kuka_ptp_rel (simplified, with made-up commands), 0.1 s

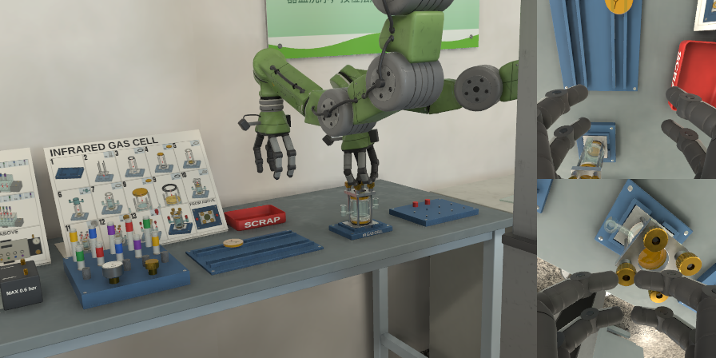R joints -33 -1 67 33 128 136 -144, 450 40 132, -11 -8 -99, 58 -81 0, 13, tips 19 -14 132, 18 15 132, -18 11 131, -18 -11 131. L joints 4 8 49 57 119 149 -65, 561 233 180, 0 0 -100, 100 -1 0, 74, tips 19 45 146, 18 -45 147, -18 -45 146, -18 45 146. Torso joints 837. Base. Camera -702 881 467, 87 -44 -21, -46 -89 -5

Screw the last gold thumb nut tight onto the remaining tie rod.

R: PTP_REL {A1 -0.01, A2 0.31, A3 -0.57, A4 0.28, A5 0.11, A6 0.01, A7 1.51}
R: SET_middle({middle_x 0.0, middle_y -1.3, middle_z -0.1})
R: SET_ring({ring_x 0.0, ring_y 1.3, ring_z -0.1})
L: GRIP(74.0)
